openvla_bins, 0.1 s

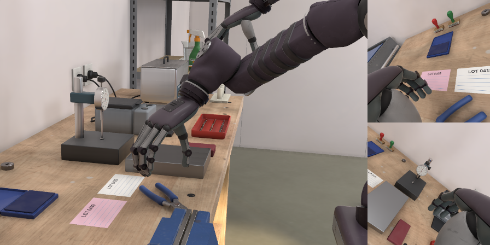R 140 -169 1244, -3 97 24, -98 -7 16, 114, tips 15 -24 137, 21 109 141, 4 109 141, -13 110 136, -28 111 118. L -41 90 974, -4 97 25, 87 -9 49, 86, tips 15 9 140, 21 -92 141, 4 -93 141, -12 -94 136, -27 -96 121. Camera 409, 3 -97 -24

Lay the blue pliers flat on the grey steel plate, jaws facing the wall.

128 128 128 128 128 128 255 128 128 128 128 128 128 128 128 128 128 128 128 128 128 128 128 137 130 128 128 128 172 128 128 128 128 129 128 128 129 128 128 129 128 128 128 128
